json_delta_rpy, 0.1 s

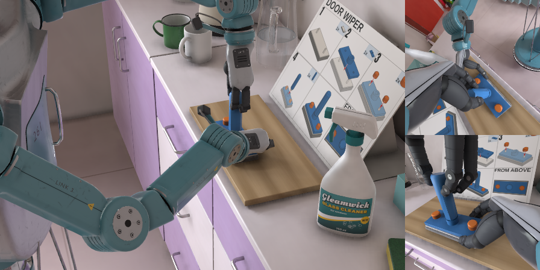R 540 166 841, -21 68 -71, 96 29 0, 53, tips 17 16 124, 21 81 126, 4 86 126. L 526 207 943, -6 35 -94, -19 92 35, 23, tips 16 -25 124, 21 -61 125, 4 -66 125. Base. Camera 430 -1081 1710, 2 83 -55, 100 -3 -2

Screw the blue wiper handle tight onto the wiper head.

{"right": {"grip": 0.40}, "left": {"position": {"x": -0.6, "y": 0.8, "z": -0.1}, "rotation": {"roll": 0.0, "pitch": 0.1, "yaw": -11.7}, "grip": 0.09}}
